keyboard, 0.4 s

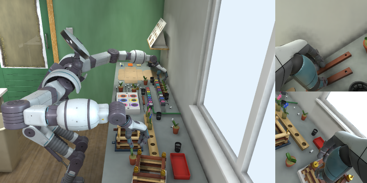R 18 756 984, 1 100 0, 88 0 47, 30, tips 21 33 153, 34 83 154, 9 83 154. L 293 939 2348, -1 100 0, -100 -1 -3, 30, tips 21 -33 153, 34 -83 154, 9 -83 154. Base. Camera 976, 1 42 91, 100 -3 0

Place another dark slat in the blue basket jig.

L> f4 s1
